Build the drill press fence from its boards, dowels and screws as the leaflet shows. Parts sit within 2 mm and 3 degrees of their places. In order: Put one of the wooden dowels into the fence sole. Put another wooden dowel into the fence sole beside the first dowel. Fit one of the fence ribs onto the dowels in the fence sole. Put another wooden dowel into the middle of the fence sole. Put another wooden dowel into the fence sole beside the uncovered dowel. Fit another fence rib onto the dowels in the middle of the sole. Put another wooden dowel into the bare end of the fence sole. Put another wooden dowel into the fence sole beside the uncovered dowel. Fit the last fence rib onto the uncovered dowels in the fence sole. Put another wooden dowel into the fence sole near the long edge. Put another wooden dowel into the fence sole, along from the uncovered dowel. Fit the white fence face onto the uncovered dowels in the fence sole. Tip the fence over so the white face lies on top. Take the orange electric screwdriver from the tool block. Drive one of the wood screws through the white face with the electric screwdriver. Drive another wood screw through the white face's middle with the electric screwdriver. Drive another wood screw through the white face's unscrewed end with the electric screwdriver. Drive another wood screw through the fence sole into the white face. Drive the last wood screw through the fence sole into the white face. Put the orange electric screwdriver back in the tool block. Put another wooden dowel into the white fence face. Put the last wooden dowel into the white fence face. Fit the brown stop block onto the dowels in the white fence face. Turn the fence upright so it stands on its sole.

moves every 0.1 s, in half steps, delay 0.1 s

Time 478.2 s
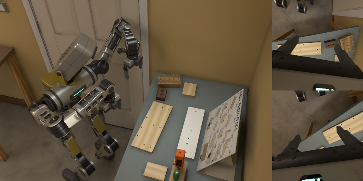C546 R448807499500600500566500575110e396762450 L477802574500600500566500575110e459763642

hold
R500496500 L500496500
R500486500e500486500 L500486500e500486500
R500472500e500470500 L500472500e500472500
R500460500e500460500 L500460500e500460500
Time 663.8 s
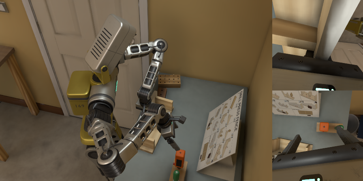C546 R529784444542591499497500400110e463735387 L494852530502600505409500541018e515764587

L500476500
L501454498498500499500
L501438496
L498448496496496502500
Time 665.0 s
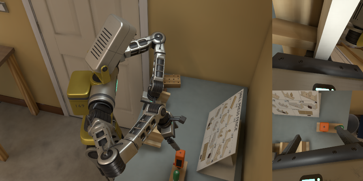C546 R529784444542591499497500400110e463735387 L493834530467594508407467513018e513757593

L512476494496476527500
L513476495494476525500
L515478493494478525500
L516478491494480525500
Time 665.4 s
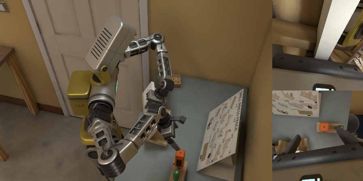C546 R529784444542591499497500400110e463735387 L496830529447585499415447498018e512760596

L516478491493478527500
L516478491492478526500e494510513
L515480493492478526500
L516480491490478525500
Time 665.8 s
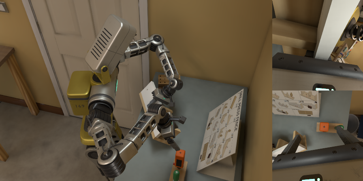C546 R529784444542591499497500400110e463735387 L499827527431571486430430488018e511764598

L517478490490478525500
L519478491487478525500
L519480491486478524500
L517480493486476524500
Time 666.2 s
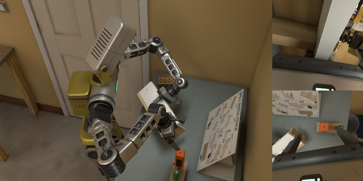C546 R529784444542591499497500400110e462735387 L503824526423555469448417483018e509769600

L519480491486476524500
L521480490486476524500
L521482490485476521500
L521484490483476520500
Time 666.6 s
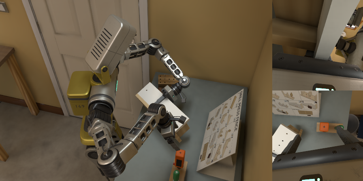C546 R529784444542591499497500400110e462735387 L507821524422537450467407483018e507774602

L521488490482476522500
L519494491482476522500
L513502492481474521500
L507506493480474518500
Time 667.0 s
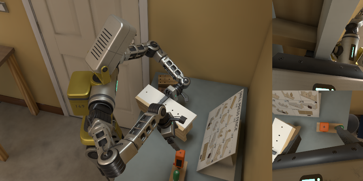C546 R529784444542591499497500400110e462735387 L512820522430516430487401491018e503782605

L503508495483474517500
L502506497485480514500e481520509
L502502497489486509500
L500498497492492504500
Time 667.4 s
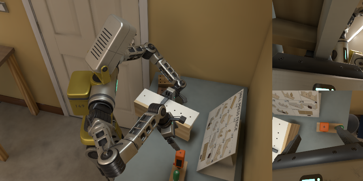C546 R529784444542591499497500400110e463735387 L512823521440503420498400498018e499787608

hold
hold
hold
hold
L498514499496502499500
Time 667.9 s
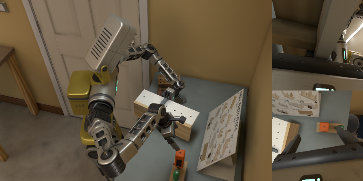C546 R529784444542591499497500400110e463735387 L512823521442501418500400499018e498787608

L498532499
L498532499494500501500
L498516499
L498506499
